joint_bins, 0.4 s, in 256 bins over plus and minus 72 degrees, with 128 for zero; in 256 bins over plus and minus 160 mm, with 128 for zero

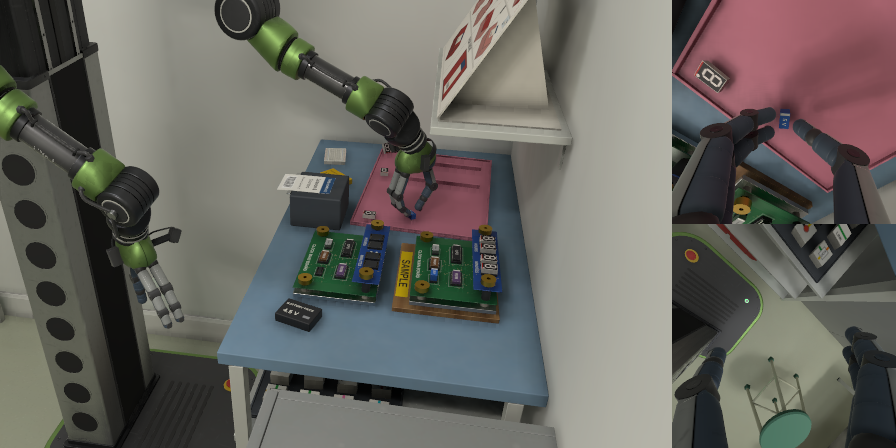R joints 1 -37 91 19 -71 31, 147 -205 783, 26 -13 -96, 70 -65 28, 126, tips 0 -75 146, 12 74 147, -12 74 147. L joints -13 19 49 -41 -47 -108, 585 157 837, 0 0 -100, 81 58 0, 19, tips 0 19 145, 12 -17 147, -12 -17 147. Torso joints 827. Base. Camera 600 -1062 1503, -13 85 -51, 99 15 2

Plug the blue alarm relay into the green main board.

128 128 128 128 128 128 255 128 128 128 128 128 128 128 128 128 128 130 122 125 131 132 39 128 128 128 128 128 128 128 128 128 128 128 128 128
